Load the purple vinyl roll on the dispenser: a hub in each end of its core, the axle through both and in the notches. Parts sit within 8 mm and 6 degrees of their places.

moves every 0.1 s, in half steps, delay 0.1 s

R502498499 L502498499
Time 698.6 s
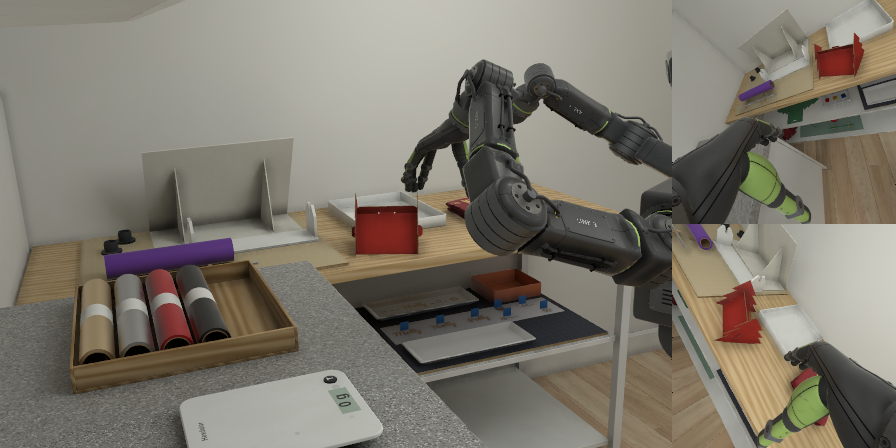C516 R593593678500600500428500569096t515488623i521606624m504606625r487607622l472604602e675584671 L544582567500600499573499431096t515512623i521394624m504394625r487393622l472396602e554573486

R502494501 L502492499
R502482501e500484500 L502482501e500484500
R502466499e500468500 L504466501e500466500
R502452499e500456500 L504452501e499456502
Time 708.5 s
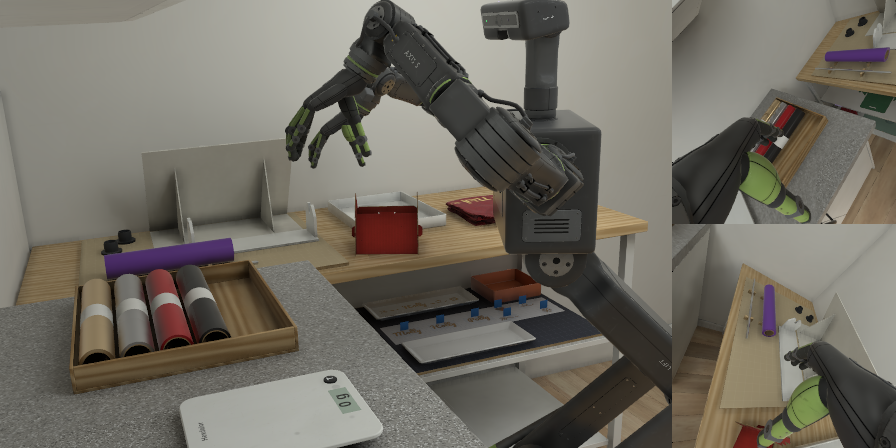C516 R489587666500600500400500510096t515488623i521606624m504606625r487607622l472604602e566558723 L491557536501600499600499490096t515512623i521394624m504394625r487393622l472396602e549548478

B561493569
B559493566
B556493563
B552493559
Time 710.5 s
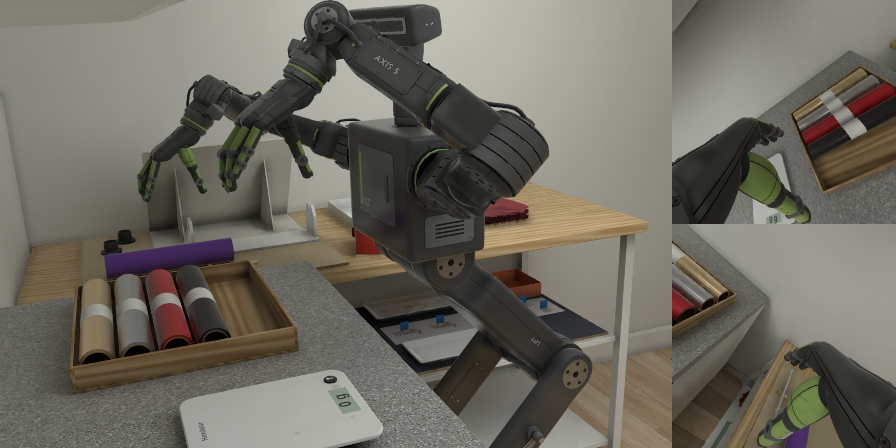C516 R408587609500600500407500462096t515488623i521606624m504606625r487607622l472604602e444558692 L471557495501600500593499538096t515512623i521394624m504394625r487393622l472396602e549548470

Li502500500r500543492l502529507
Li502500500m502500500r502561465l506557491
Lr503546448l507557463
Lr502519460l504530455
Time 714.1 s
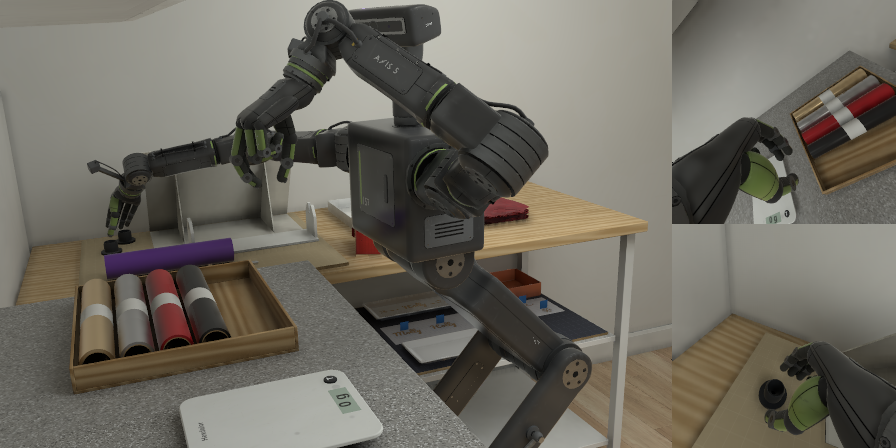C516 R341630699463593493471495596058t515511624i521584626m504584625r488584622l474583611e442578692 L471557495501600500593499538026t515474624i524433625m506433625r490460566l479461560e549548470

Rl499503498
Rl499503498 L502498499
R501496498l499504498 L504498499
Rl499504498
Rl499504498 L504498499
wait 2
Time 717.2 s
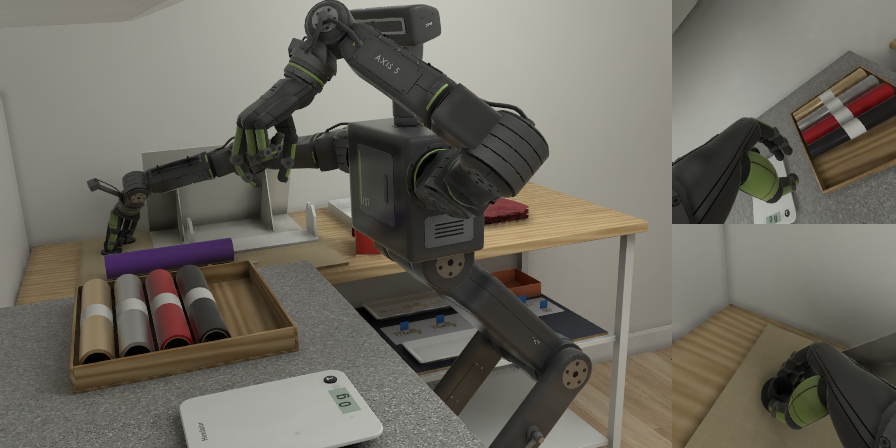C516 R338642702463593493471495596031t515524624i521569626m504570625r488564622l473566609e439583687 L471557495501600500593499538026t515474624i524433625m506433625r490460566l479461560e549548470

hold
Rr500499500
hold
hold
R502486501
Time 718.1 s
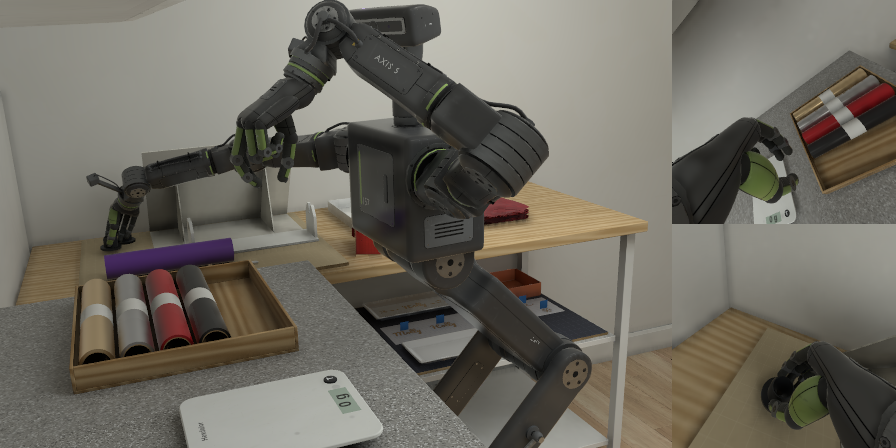C516 R338637702463593493471495596030t515524624i521569625m504569625r488563622l473565609e439581688 L471557495501600500593499538026t515474624i524433625m506433625r490460566l479461560e549548470

R528450475e518470531
R545442463
R558432453500496500500
R575442446500480500500
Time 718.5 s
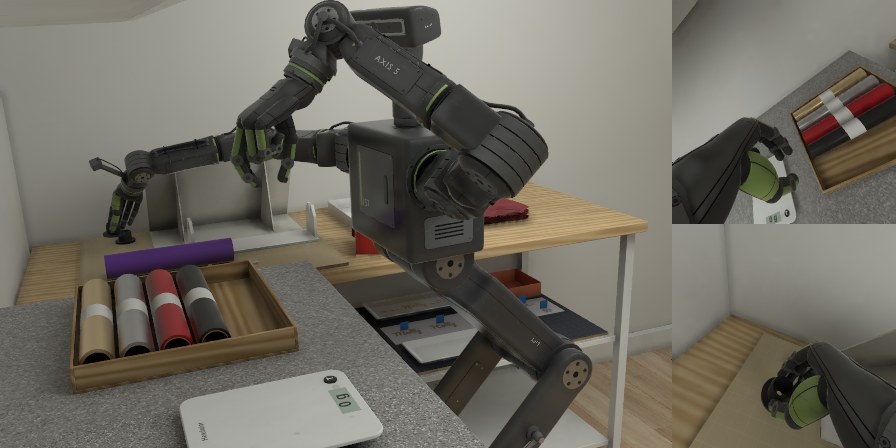C516 R343628698463593493471495596030t515524624i521569625m504569625r488563622l473565609e444576695 L471557495501600500593499538026t515474624i524433625m506433625r490460566l479461560e549549470

R590462444500462500500
R596478446500448500500
R597486448498442499500
R595494448499440498500
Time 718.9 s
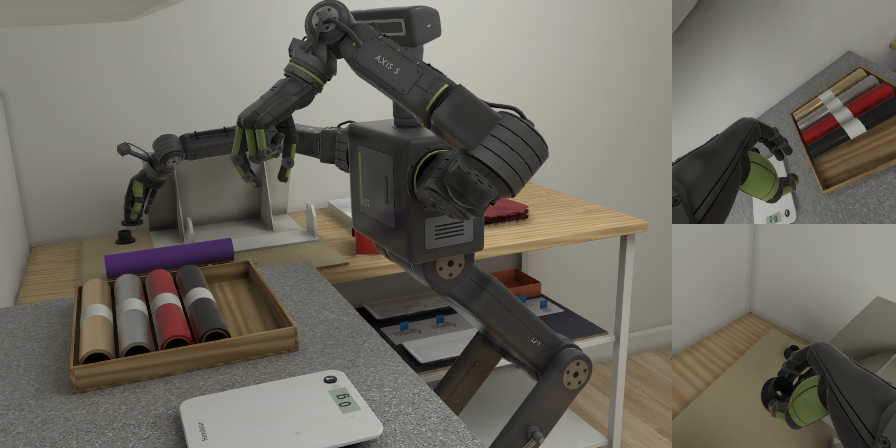C516 R362617684465592485448494585030t515524624i521569625m504569625r488563622l473565609e459574710 L471557495501600500593499538026t515474624i524433625m506433625r490460566l479461560e549549471

R593496449501438498500
R590498450500438500500
R590498450498438499500
R589498454498438499500
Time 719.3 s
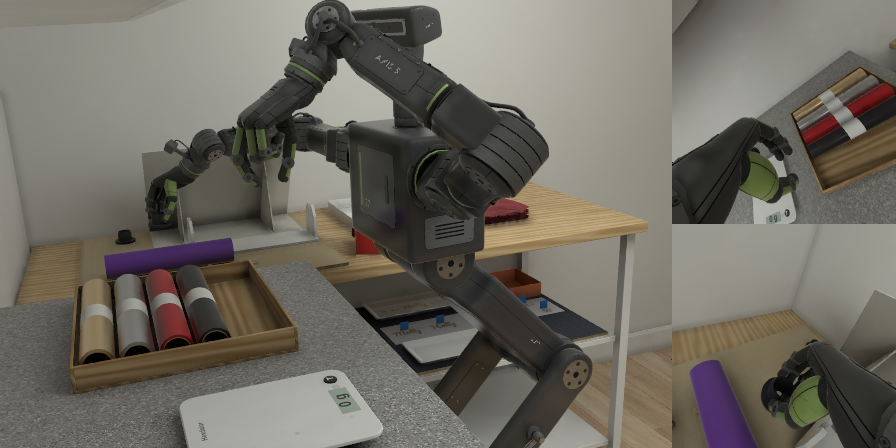C516 R383616673475593472416494554030t515524624i521569625m504569625r488563622l473565609e477576720 L472557495501600500593499538026t515474624i524433625m506433625r490460566l479461560e549549471

R586498459500438500500
R584500465500440500500
R580502472498440499500e562508510
R577502480498438499500e558510509
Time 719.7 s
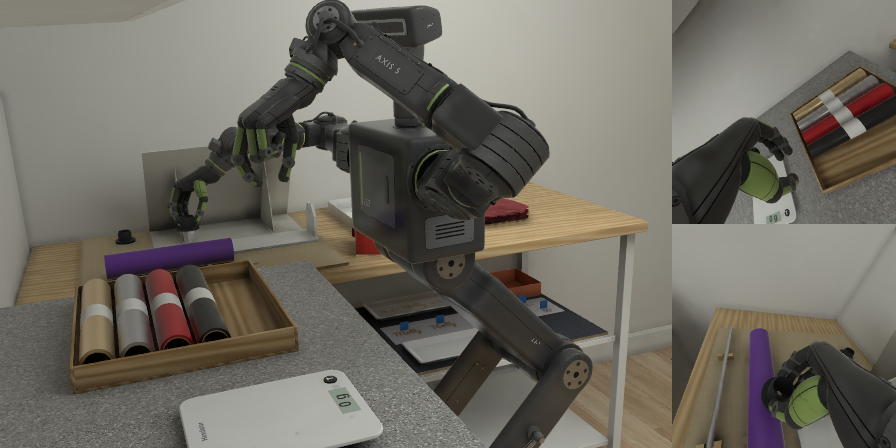C516 R403617664491593464401495512030t515524624i521569625m504569625r488563622l473565609e493577725 L472557495501600500593499538026t515474624i524433625m506433625r490460566l479461560e549549471

R575504487500438500500e547508504
R573506495500440500500e541512502
R568506502498440499500e535514502
R566510510498440499500e525516499
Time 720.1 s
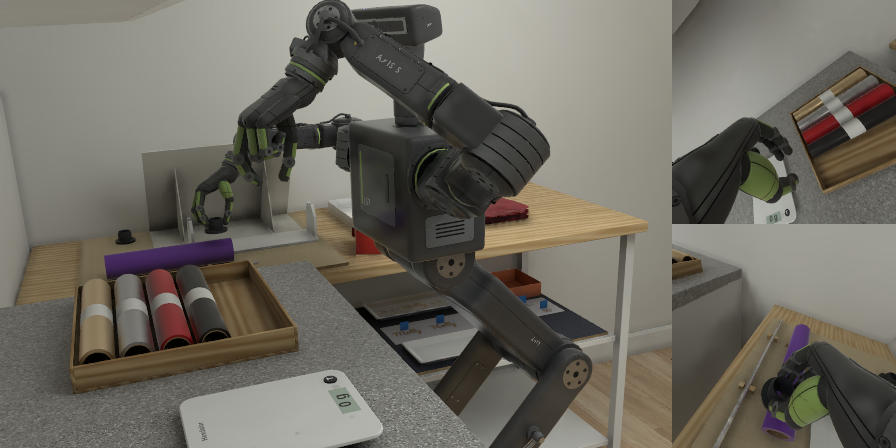C516 R420618661508593464406495467030t515524624i521569625m504569625r488563622l473565609e504579726 L472557495501600500593499538026t515474624i524433625m506433625r490460566l479461560e549548470

R564510515500440500500e517516499
R561510521499440502500e511510499
R562514523500440500500e502508499
R564512524500438500500e501510498
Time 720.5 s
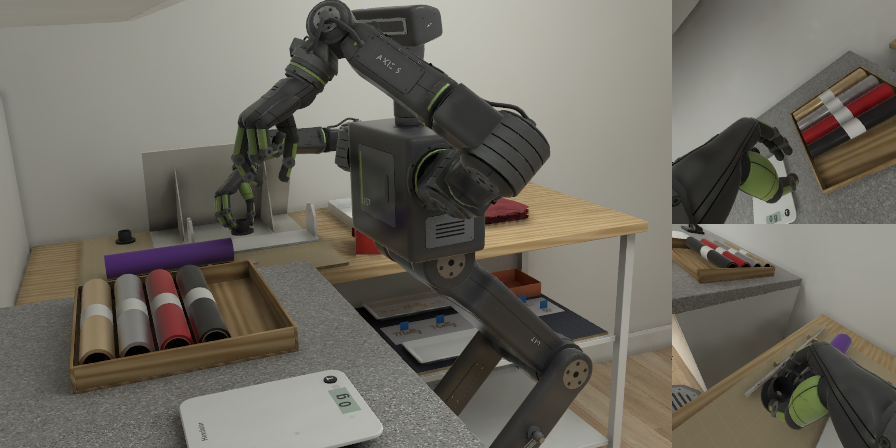C516 R436621664523593471429495429030t515524624i521569625m504569625r488563622l473565609e508583726 L472557495501600500592499538026t515474624i524433625m506433625r490460566l479461560e549549470

R561512525500440500500
R562514523500440500500
R562514523501442498500
R552510520501450498500
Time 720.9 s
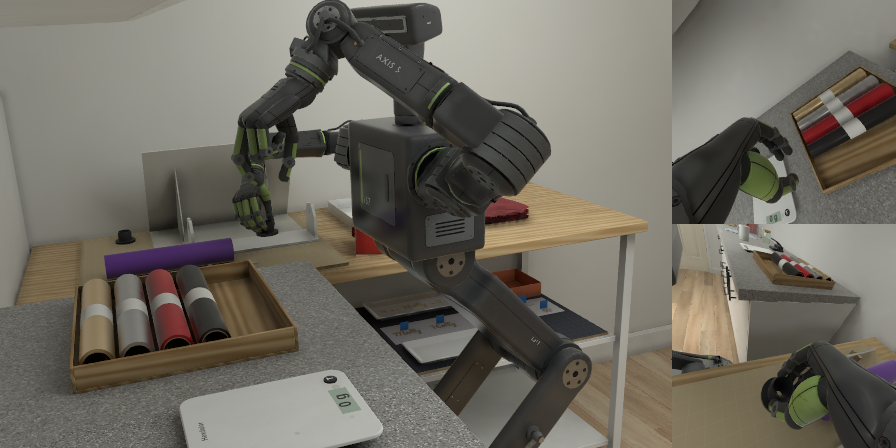C516 R450624669533593484468495405030t515524624i521569625m504569625r488563622l473565609e509584726 L472557495501600500593499538026t515474624i524433625m506433625r490460566l479461560e549548470

R542510515500460500500
R525528508500476500500
R508550502e494502500
R500554500e492504500
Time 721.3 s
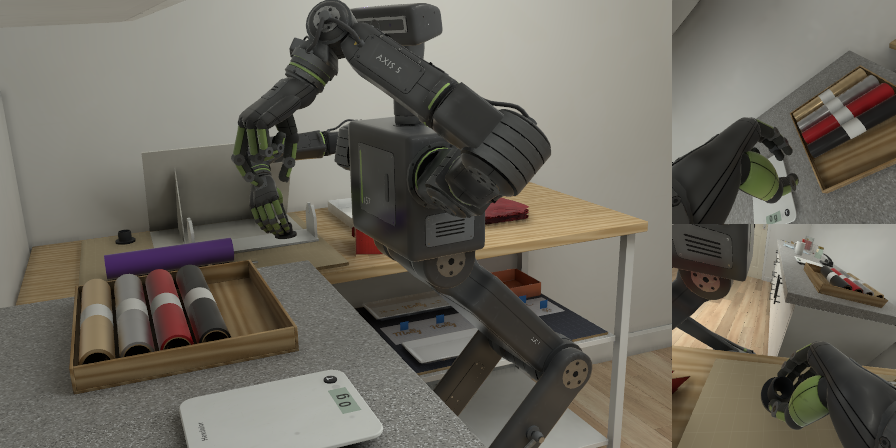C516 R460628673537593494497495400030t515524624i521569625m504569625r488563622l473565609e508583726 L472557495501600500593499538026t515474624i524433625m506433625r490460566l479461560e549548470

R498548499e492502500
R498536499e492498500
R498526499e496504499
R501514498e498500499
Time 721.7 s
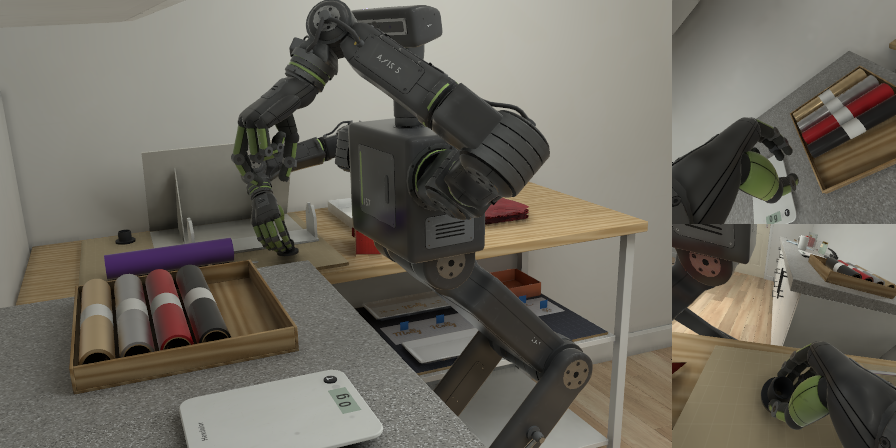C516 R460639673537593495498495400030t515524624i521569625m504569625r488563622l473565609e507583726 L472557495501600500593499538026t515474624i524433625m506433625r490460566l479461560e549549470

R501508498t500513497i500492499m501495499e500498500
Rt500505499i500497499m500498499
Rt500499500i500501500m500501500r500501500l500501500
Rt500497500i500503500m500503500r500503500l500503500
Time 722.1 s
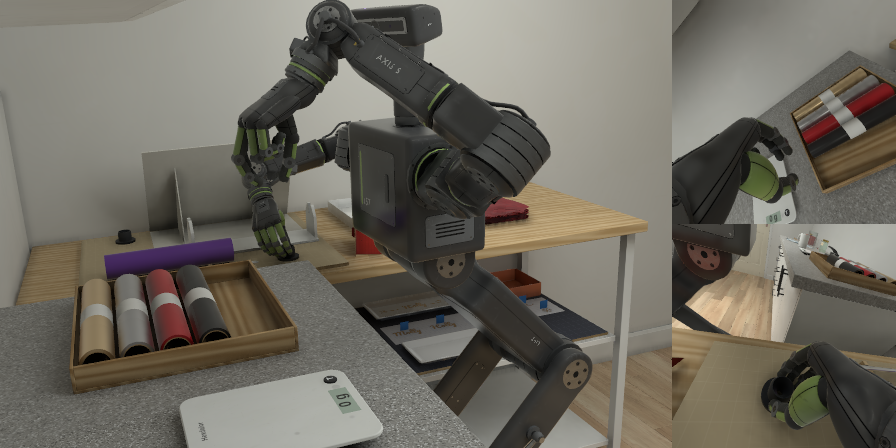C516 R460641673537593495497495400031t515524624i521570626m504569625r488563622l473565609e507583726 L472557495501600500592499538026t515474624i524433625m506433625r490460566l479461560e549548470

Rt500496500i500505500m500505500r500506500l500506500
Rt500491500i500509500m500509500r500513500l500514500
Rt500493500i500507500l500514500
Rm500504500r500510500l500508500
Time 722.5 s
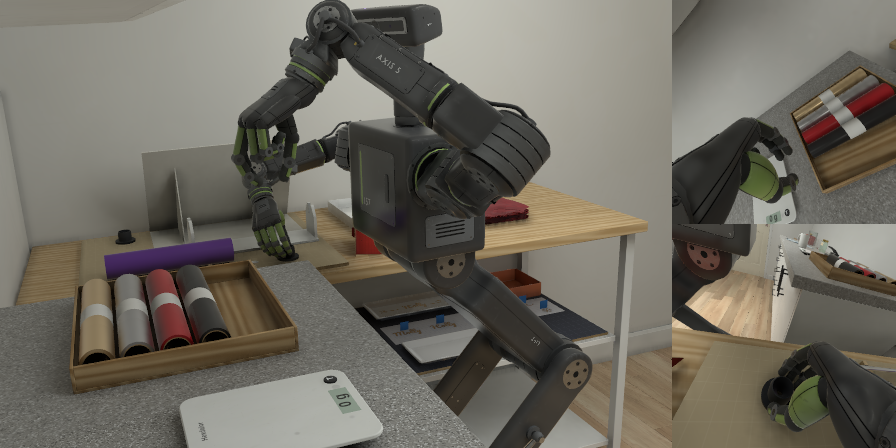C516 R460641673537593495497495400042t515518624i521576625m504576625r488570622l473573609e507583726 L472557495501600500593499538026t515474624i524433625m506433625r490460566l479461560e549548470

Rt500499500l500503500
hold
R498498499
R498486499
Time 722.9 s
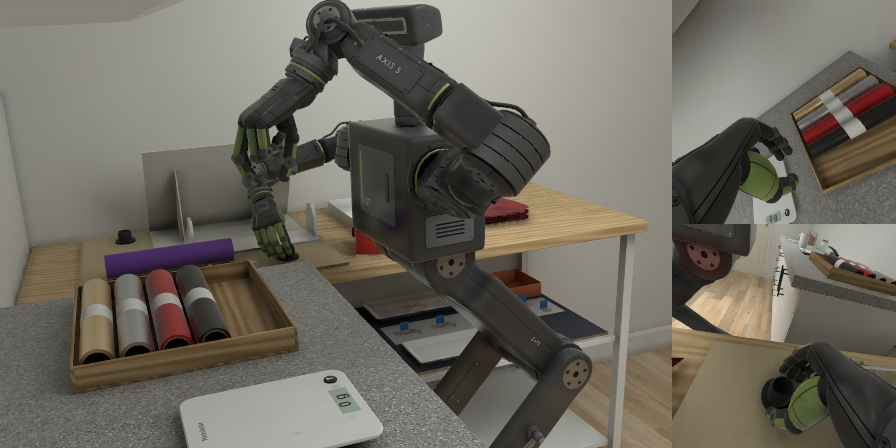C516 R460641673537593495497495400050t515514624i521579625m504579626r488580622l473582609e507583726 L472557495501600500593499538026t515474624i524433625m506433625r490460566l479461560e549548470

R500472500
R501450498
R497434497502502501500t500496500i500504500m500504500r500504500l500504500
R466442494512516510500
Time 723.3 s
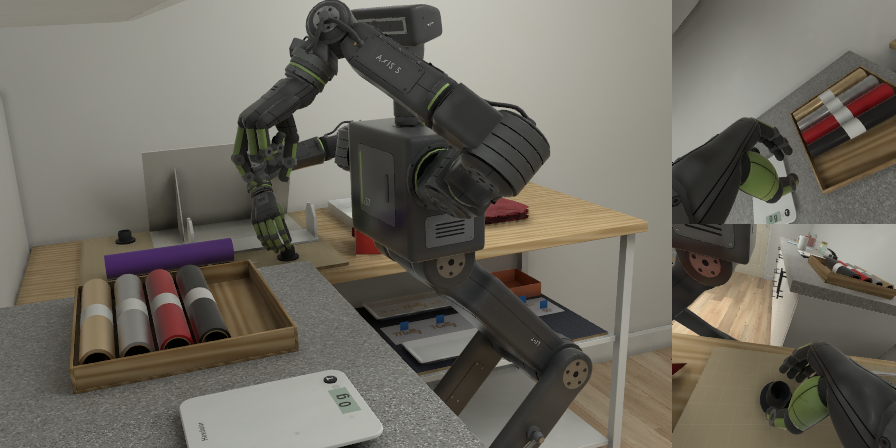C516 R460635673537593494497495400050t515514624i521579625m504579626r488580622l473582609e508583726 L472557495501600500593499538026t515474624i524433625m506433625r490460566l479461560e549548470

R431462487521532521500e484504499
R407472482525542527500
R399474482529546530500
R400474484530546532500
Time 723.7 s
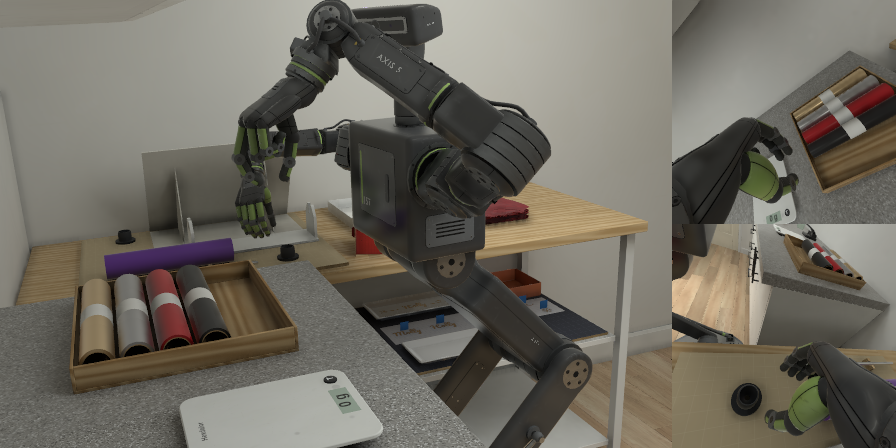C516 R446626671524597501476507403058t515510624i521583625m504583625r488584622l472586609e504583726 L472557495501600500593499538026t515474624i524433625m506433625r490460566l479461560e549548470

R399474488530546532500
R393476501530546532500
R387480516530546532500e438488490
R385486534530546532500e438492485
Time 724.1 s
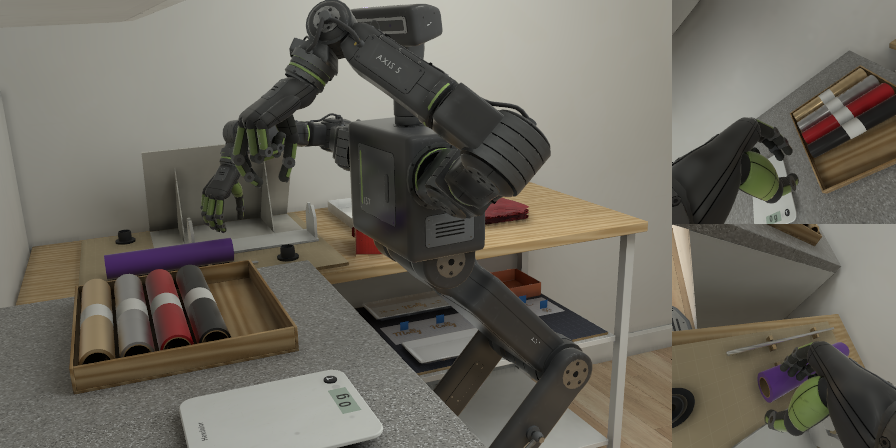C516 R423620670504598519442517420058t515510624i521583625m504583625r488584622l472586609e493578725 L472557495501600500592499538026t515474624i524433625m506433625r490460566l479461560e549548470

R385490547528544532500
R388494560527540529500
R392496567525536527500
R394498574526536525500
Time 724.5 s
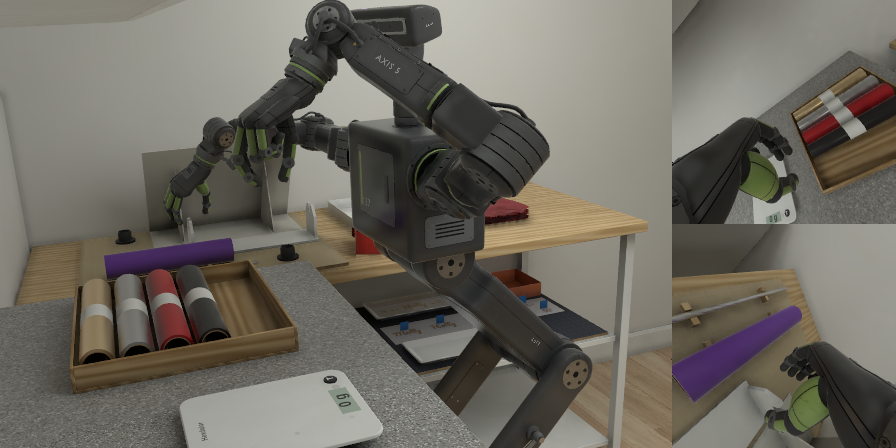C516 R397618681492592539416515448058t515510624i521583625m504583625r488584622l472586609e480576721 L472557495501600500593499538026t515474624i524433625m506433625r490460566l479461560e549548470

R395500577524534524500
R398502575525532522500
R400504574523532522500
R403508573521530521500e438498456
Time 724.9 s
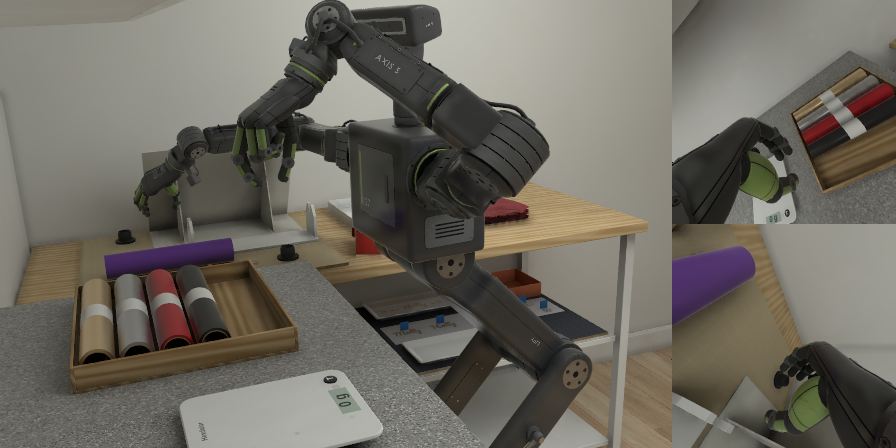C516 R374617697490582556404506473058t515510624i521583625m504583625r488584622l472586609e467575716 L472557495501600500593499538026t515474624i524433625m506433625r490460566l479461560e549548470

R407514572521528521500e435500453
R416528569516520515500e439506452
R428544564512512510500e444516450
R444546552508508507500e454518452
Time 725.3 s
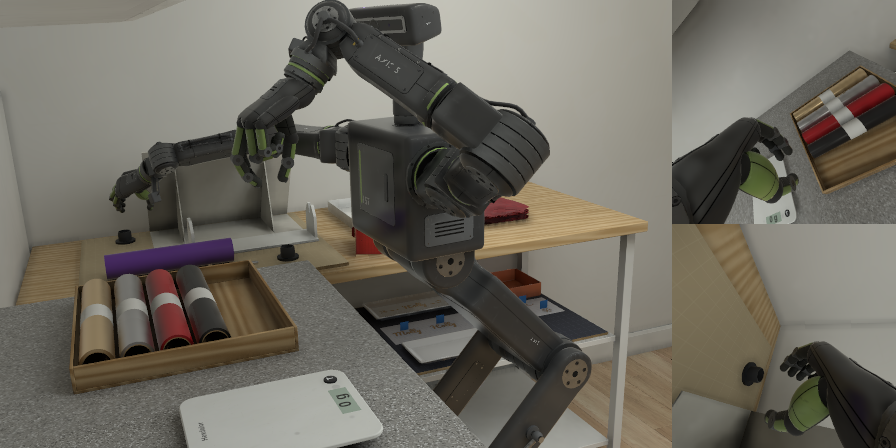C516 R353620713492573568400495493058t515510624i521583625m504583625r488584622l472586609e453575705 L471557495501600500592499538026t515474624i524433625m506433625r490460566l479461560e549548470

R464542537
R483526522
hold
hold
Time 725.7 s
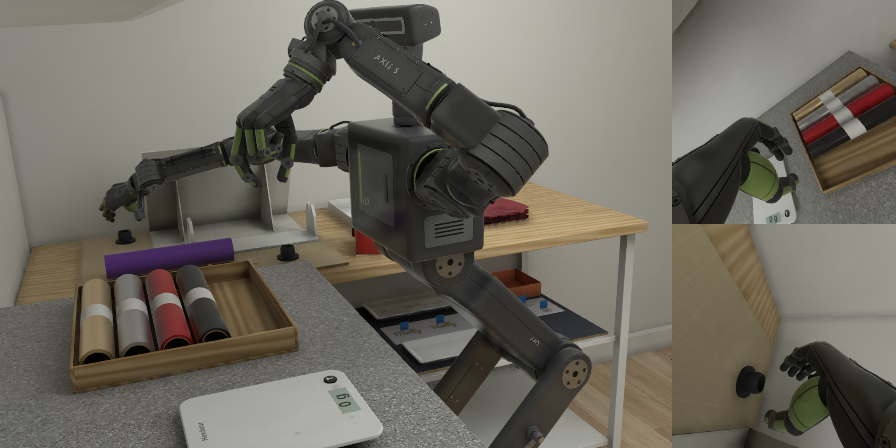C516 R344629721493570571400492497058t515510624i521583625m504583625r488584622l472586609e446578697 L471557495501600500593499538026t515474624i524433625m506433625r490460566l479461560e549548470

hold
L502498499
hold
hold
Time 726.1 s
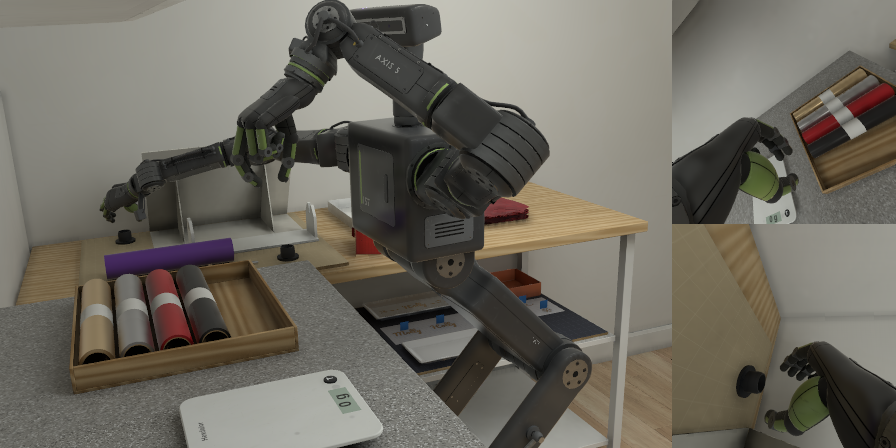C516 R344629722492570571400492497058t515510624i521583625m504583625r488584622l472586609e446579697 L471557495501600500592499538026t515474624i524433625m506433625r490460566l479461560e549548470

R502498501
hold
hold
hold
R496508505
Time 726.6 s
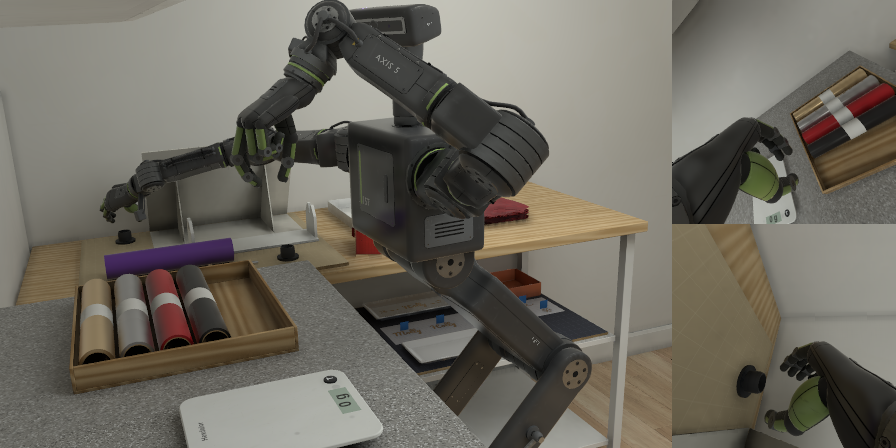C516 R344629722492570571400492497058t515510624i521583625m504583625r488584622l472586609e446579697 L471557495501600500593499538026t515474624i524433625m506433625r490460566l479461560e549548470

R488520511
R486530512498500499500
R488532511
R494530506
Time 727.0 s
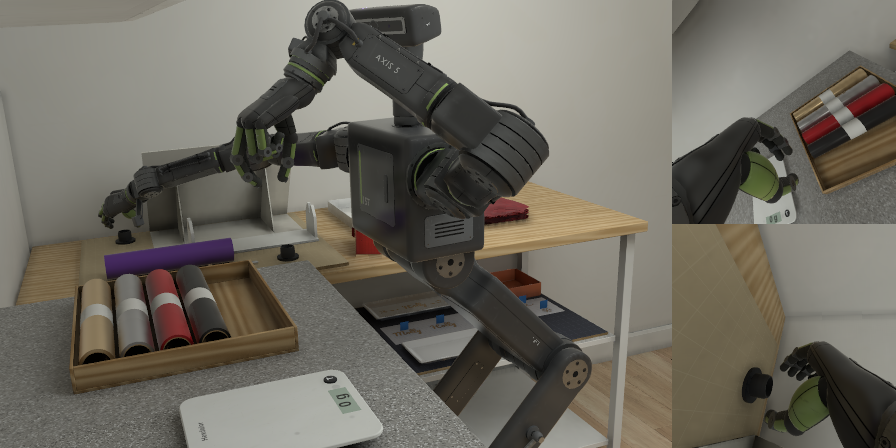C516 R341635724493571570400493497058t515510624i521583625m504583625r488584622l472586609e443581694 L471557495501600500592499538026t515474624i524433625m506433625r490460566l479461560e549548470

R500526500t500502500r500497500l500497500
R502520499t500507500i500497500m500498500
R502512499t500503500m500497500
R502506499t500506500i500497500
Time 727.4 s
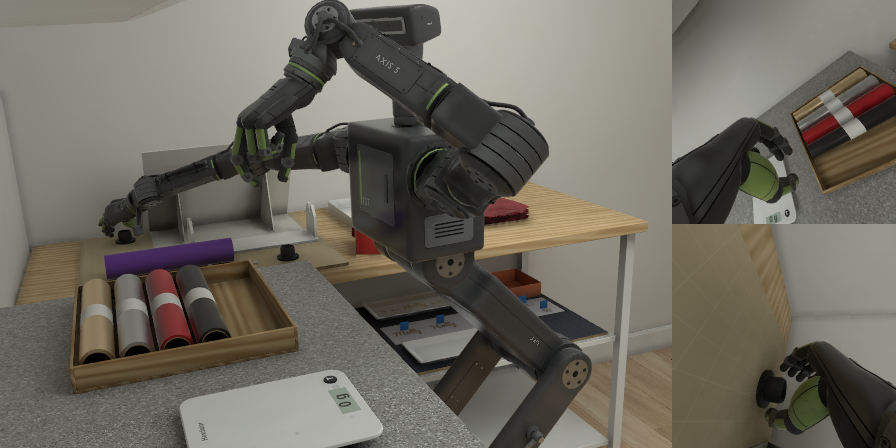C516 R341641725493571570400493497053t515514624i521582625m504582626r488581622l472583609e441585690 L471557495501600500593499538026t515474624i524433625m506433625r490460566l479461560e549548470

Rt500499500i500499500
hold
Rt500504500i500495500m500495500r500495500l500495500
Rt500504500
Rt500504500i500495500m500495500r500495500l500495500
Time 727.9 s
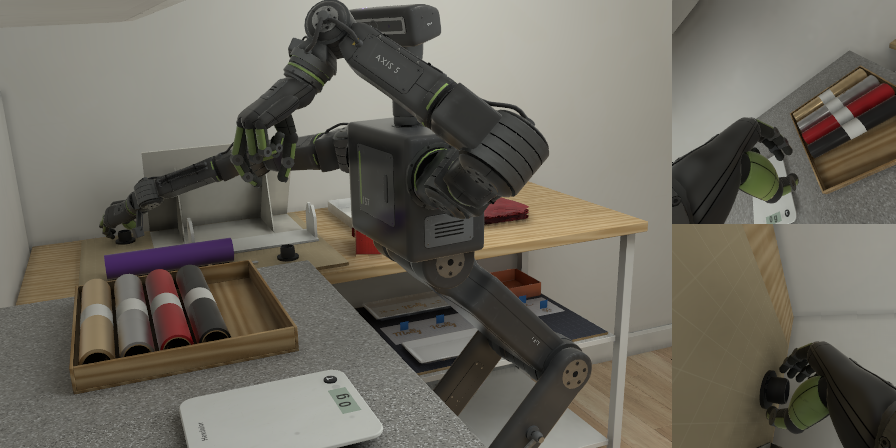C516 R341642724493571570400493497049t515515624i521579626m504579626r488580622l472581609e441585690 L471557495501600500593499538026t515474624i524433625m506433625r490460566l479461560e549548470

R502496501t500504500i500495500m500495500r500495500l500495500
Ri500495500m500495500r500495500l500495500
Rt500504500i500494500m500494500r500494500l500495500
Rt500504500i500494500m500494500r500494500l500495500
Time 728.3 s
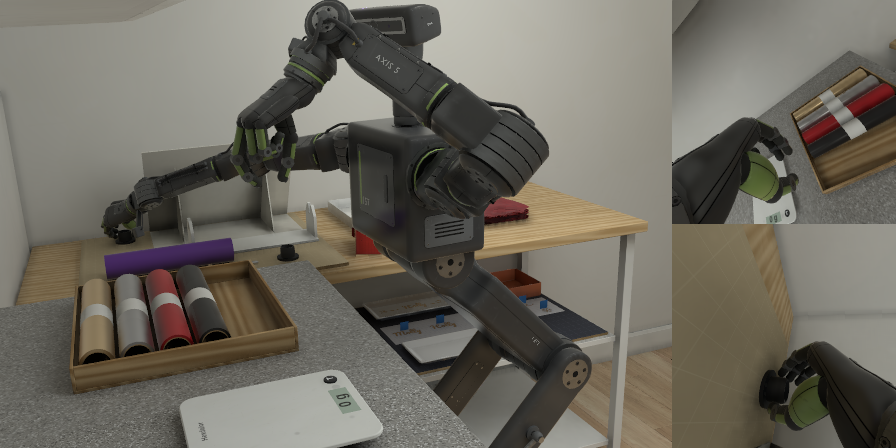C516 R341642725493571570400493497036t515521624i521572626m504572626r488573622l472574609e441585690 L471557495501600500593499538026t515474624i524433625m506433625r490460566l479461560e549548470

Rt500501500i500494500m500499500r500494500l500495500
Rt500504499i500498499m500499499r500495500l500495500
Rt501512498i500496499m500498499
Rt501518496i500493498m500496499
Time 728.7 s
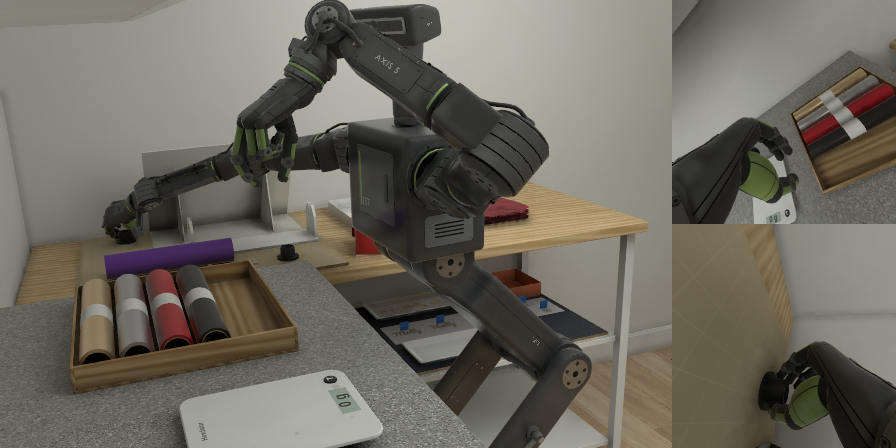C516 R341642725493571570400493497033t515521625i521568626m504569626r488565622l472568609e441585690 L471557495501600500593499538026t515474624i524433625m506433625r490460566l479461560e549548470

Rt501517496i500492498m501495499
Rt501517496i499489497m501493498r500498500l500498500
Rm501492498
hold
Rm500493498
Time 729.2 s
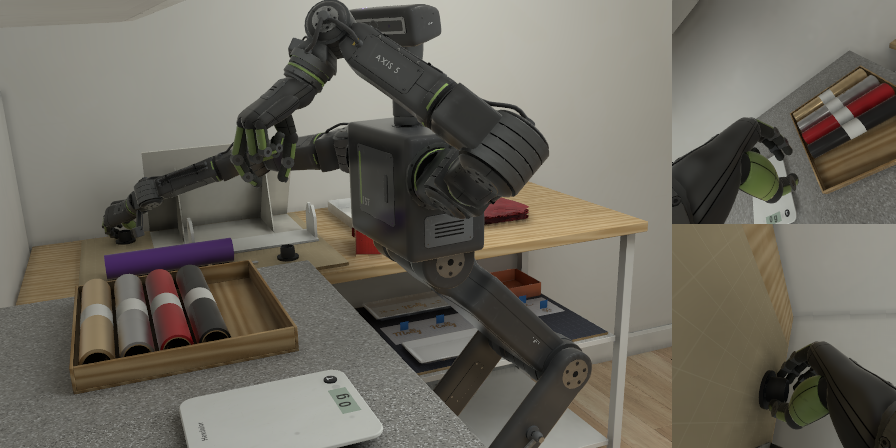C516 R341642725493571570400493497030t515524624i521568625m504569626r488562622l472564609e441585690 L471557495501600500593499538026t515474624i524433625m506433625r490460566l479461560e549548470

hold
R502494499
R502486499
R502474499
R505462497
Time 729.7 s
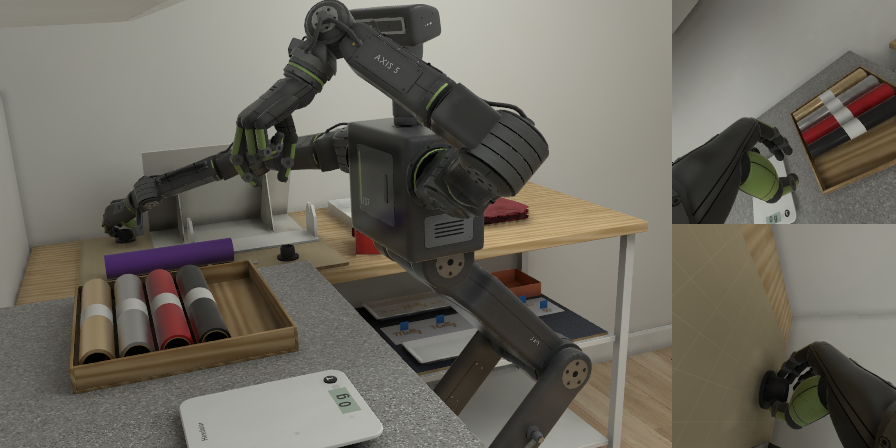C516 R341640725493571570400493497030t515524624i521568625m504569626r488562622l472564609e441585690 L471557495501600500593499538026t515474624i524433625m506433625r490460566l479461560e549548470

R511452493
R519450485
R525452474
R518450449
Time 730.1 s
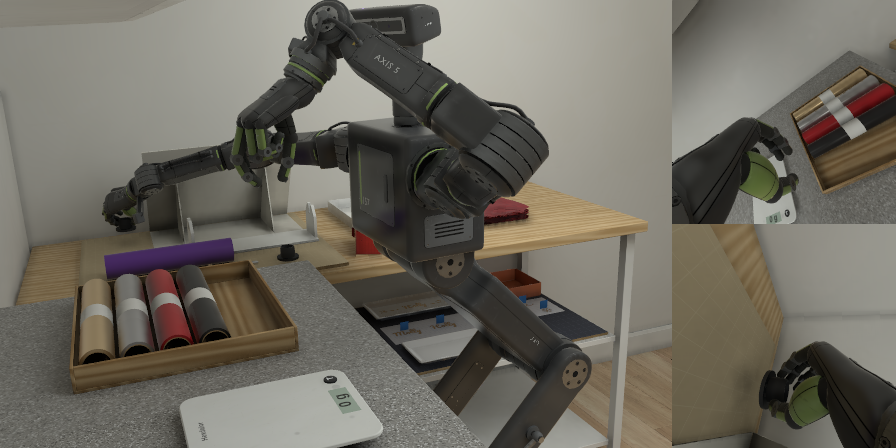C516 R343632723492571570400493497030t515524624i521568625m504569626r488562622l472564609e444580695 L471557495501600500593499538026t515474624i524433625m506433625r490460566l479461560e549548470

R507448421500502500500e495474496
R501460400
R500476389501504498500
R500488385
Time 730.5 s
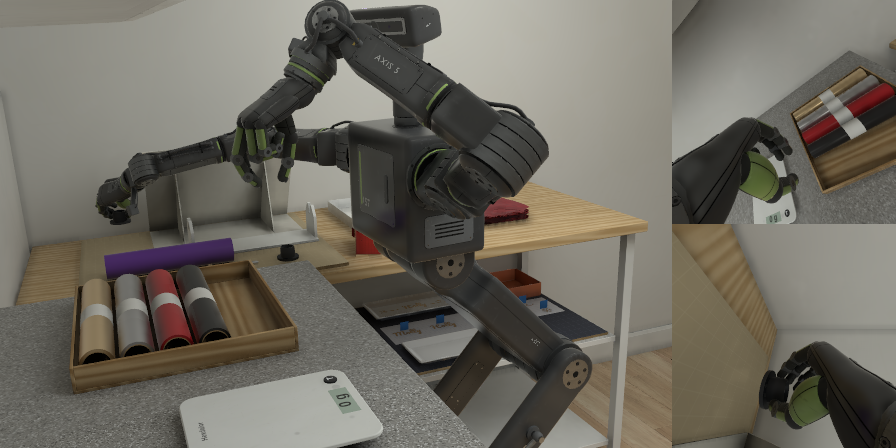C516 R344622704493571570400492498030t515524624i521568625m504569626r488562622l472564609e444576696 L471557495501600500592499538026t515474624i524433625m506433625r490460566l479461560e549548470

R500492385500504500500
R501494387
R501496387500504500500e465496437
R501498387e466494427
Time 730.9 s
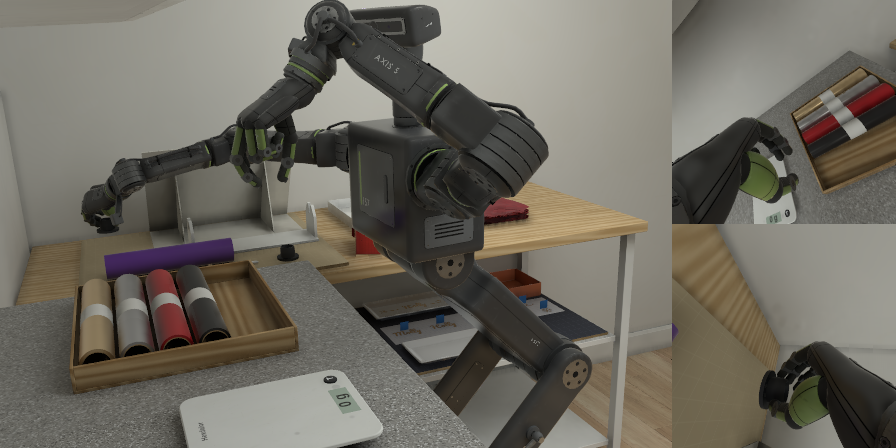C516 R344621679495571571400493500030t515524624i521568625m504569626r488562622l472564609e437576685 L471557495501600500593499538026t515474624i524433625m506433625r490460566l479461560e549548470

R501498387500504500500 L499500504
R502500392 L482504524499504502500
R500502396500502500500 L462508549501510504500
R499508401500502500500 L442510572501516504500
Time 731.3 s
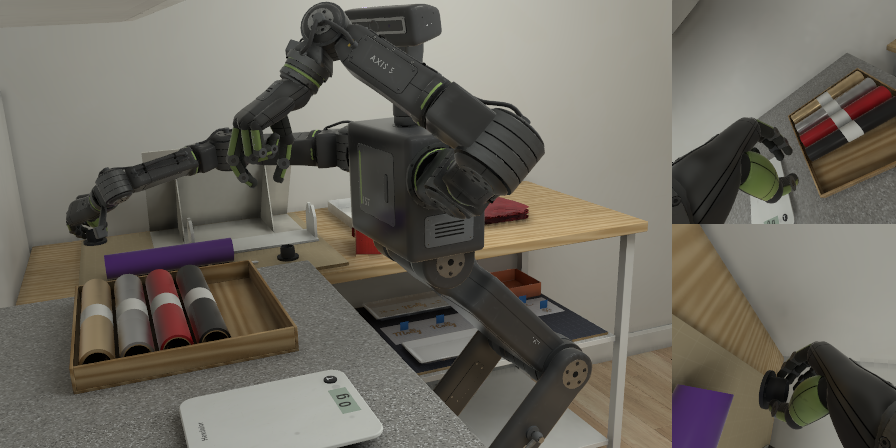C516 R344621657497571571400493503030t515524624i521568625m504569626r488562622l472564609e430576668 L470557497500600500593500537026t515474624i524433625m506433625r490460566l479461560e548547471

R498512410500502500500 L430512587500518506500
R501516427500502500500 L426516592501520509500e430474523
R501522448500502500500 L425516594501520509500e429476527
R502536473 L428514593501518509500e424480531
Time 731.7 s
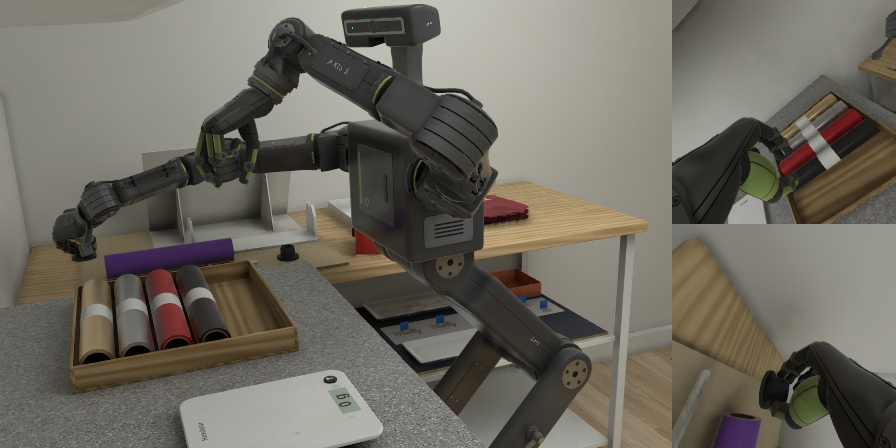C516 R343625636499571571400493505030t515524624i521568625m504569626r488562622l472564609e428579650 L452561517495600500597504522026t515474624i524433625m506433625r490460566l479461560e534542474

R502552492 L425514594502520507500e420484536
R501554502 L423516594502520507500
R501546502 L424518592501518509500
R504534501e500514485 L426518586501520509500
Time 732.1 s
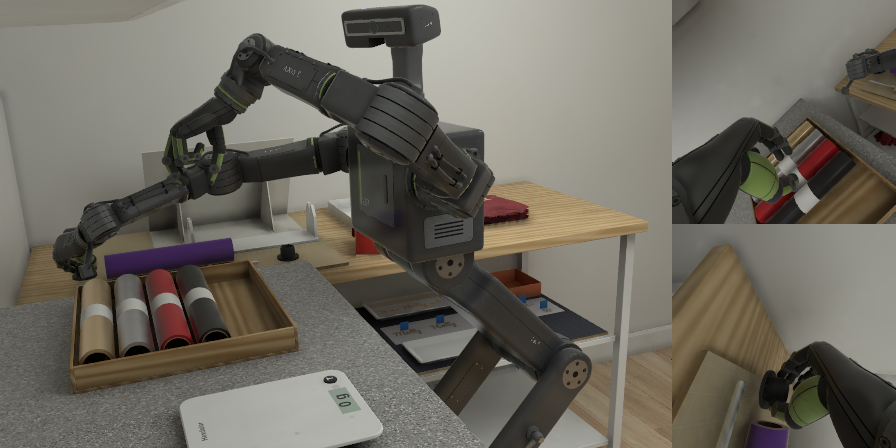C516 R343635633499571571400493505030t515524624i521568625m504569626r488562622l472564609e428584644 L437564535492600502599508509026t515474624i524433625m506433625r490460566l479461560e517538482

R504524501 L427522582501520509500
R502510501 L427528576501522511500e432514544
R502506501t501513497i500492498m500495498 L425534569501522511500e437522543
Rt500504499i500497499m500498499 L423540560501522511500e439532542
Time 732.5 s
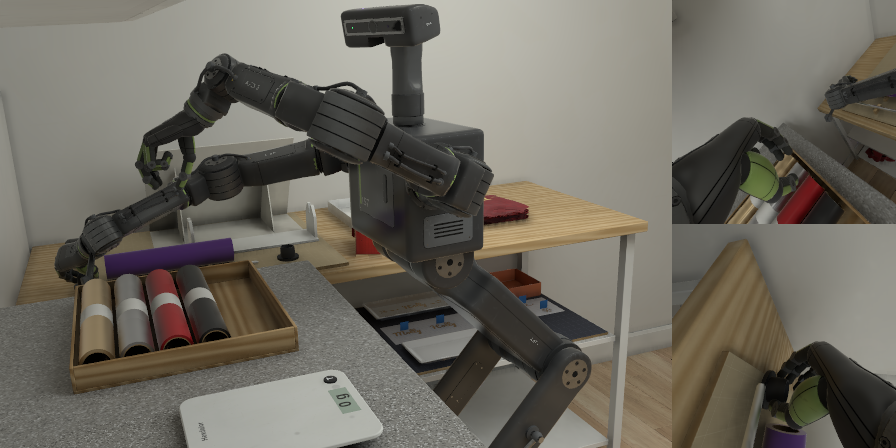C516 R343641634499571571400493505030t515524624i521568625m504569626r488562622l472564609e428587643 L420570554486599505599514494026t515474624i524433625m506433625r490460566l479461560e500540493

R504496499t500499500i500501500m500501500r500501500l500501500 L425546553501524511500e442542539
R504482499t500497500i500503500m500503500r500504500l500504500 L427552540503524511500e451550531
R504466501t500496500i500505500m500505500r500506500l500506500 L430560531503524511500
R504444499t500491500i500510500m500510500r500515500l500515500 L433564519501524511500
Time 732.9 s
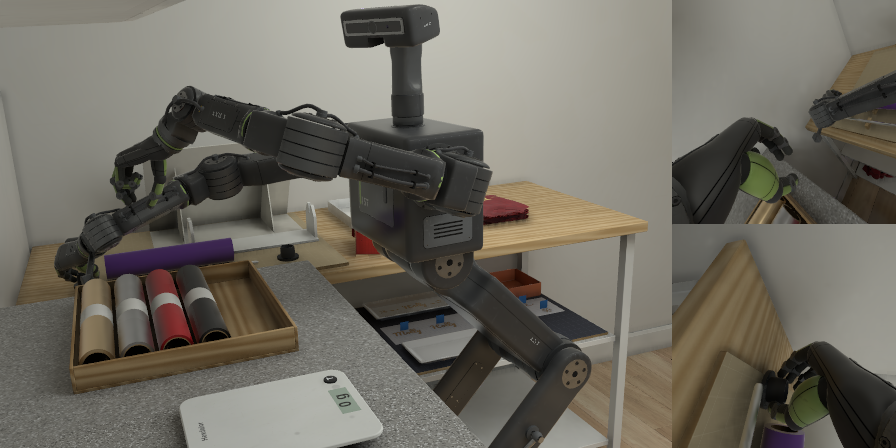C516 R343640634499571571400493505035t515521624i521571625m503572626r488565622l472567609e428586643 L400582567480598509594521474026t515474624i524433625m506433625r490460566l479461560e488548501

R508432500499504502500t500496500i500505500m500505500r500510500l500512500 L436566512501524511500
R526448512489518507500t500487500i500514500m500513500r500515500l500518499 L437568508501524511500
R547474525479532513500t500484500i500517500m501516500r500519500l501515498 L435568507501524511500
R558484535474542515500r500515500 L434568509501524511500
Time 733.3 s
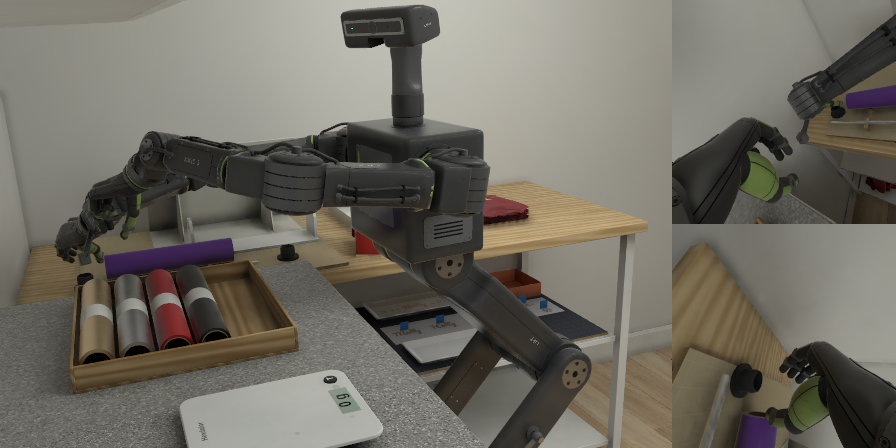C516 R347629635502575567402490514059t515510625i521584626m503584626r488582622l472587609e428581648 L386597571476596514586527457026t515474624i524433625m506433625r490460566l479461560e480562507

R564486536472546517500r500509499l501504499e507492559 L436566510501522511500
R567486535472546517500i500501500l500503499e508492557 L448556507501518511500
R567486535472546517500 L461544503501514509500e483536557
R567486533472546517500 L482524499501508504500e488518540
